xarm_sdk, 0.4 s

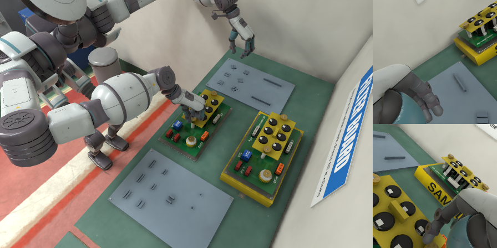R 725 74 897, 3 1 -100, 93 37 3, 0, tips 6 44 153, 39 71 155, 9 56 87. L 726 486 975, 1 -1 -100, -100 0 -1, 29, tips 22 -33 153, 34 -82 155, 9 -83 154. Base. Camera 1031 -477 1721, -31 50 -81, 84 54 2
right.set_servo_cartesian([724.6, 74.1, 896.5, 178.0, 0.4, 111.6])
right.set_gripper_position(0)
right.move_thumb(6.3, 43.9, 153.3)
right.move_index(39.0, 71.4, 154.8)
right.move_middle(9.0, 56.1, 86.9)
left.set_servo_cartesian([725.8, 486.4, 974.8, -179.3, -0.4, -89.9])
left.set_gripper_position(207)
left.move_thumb(21.8, -33.1, 152.8)
left.move_index(33.9, -82.2, 154.8)
left.move_middle(9.4, -82.7, 154.2)
base.move(0.0, 0.0, 0.0)

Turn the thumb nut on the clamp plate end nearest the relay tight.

right.set_servo_cartesian([724.6, 74.0, 896.6, 178.0, 0.4, 111.6])
right.set_gripper_position(1)
right.move_thumb(22.2, 53.0, 150.6)
right.move_index(30.2, 61.5, 150.5)
right.move_middle(9.0, 56.1, 86.5)
left.set_servo_cartesian([725.9, 486.4, 974.7, -179.4, -0.4, -89.9])
left.set_gripper_position(209)
left.move_thumb(21.9, -33.2, 153.2)
left.move_index(33.9, -82.3, 154.8)
left.move_middle(9.3, -82.3, 154.2)
base.move(0.0, 0.1, 0.0)
